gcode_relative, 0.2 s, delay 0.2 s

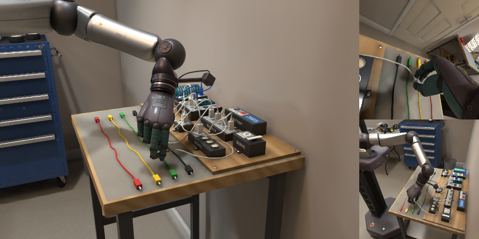R 492 -172 853, -14 8 -99, -47 -88 0, 5, tips 15 37 124, 24 56 126, 5 56 125, -10 42 57, -22 41 52. Base. Camera 265 -842 1190, 36 87 -34, 92 -39 -2

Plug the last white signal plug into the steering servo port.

G91 G1 X20.1 Y-6.0 Z17.9 A-3.1 B-6.4 C2.9 S0.0
M100 (ring) 0.4 1.7 -0.8
